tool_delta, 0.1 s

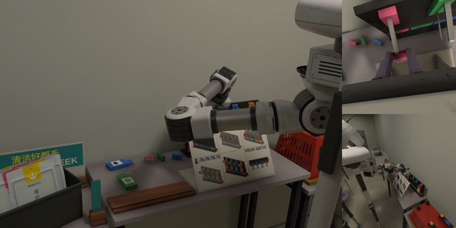R 171 516 1358, -18 91 37, 90 1 43, 31. Base. Camera 702, 1 34 94, 100 -4 0

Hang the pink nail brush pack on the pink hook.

R509500506500497500496 B500500500
